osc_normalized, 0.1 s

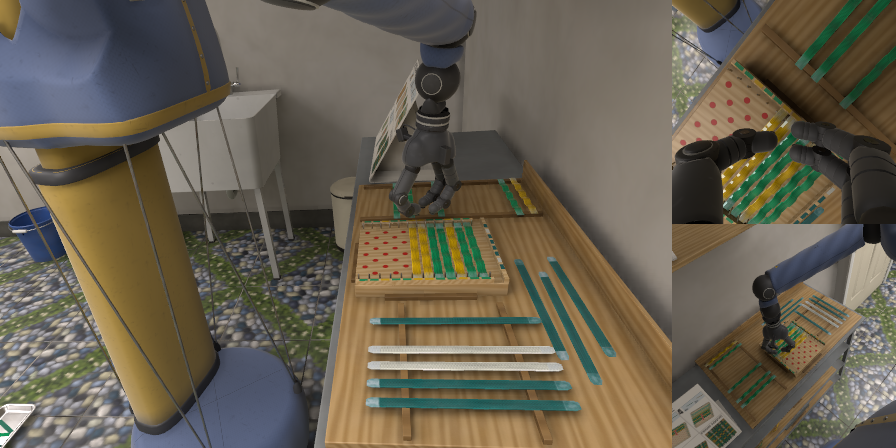R 642 38 82, -11 4 -99, 61 79 -4, 14, tips 0 -19 159, 15 17 160, -15 18 161. Base. Camera 797 -789 499, -34 82 -46, 94 34 -9

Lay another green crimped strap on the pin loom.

[0.003, 0.070, -0.002, 0.007, -0.005, 0.293, 0.81, 0.000, 0.000, 0.000, 0.000, 0.000, 0.000, 0.000, 0.000, 0.000, 0.000, 0.000, 0.000]
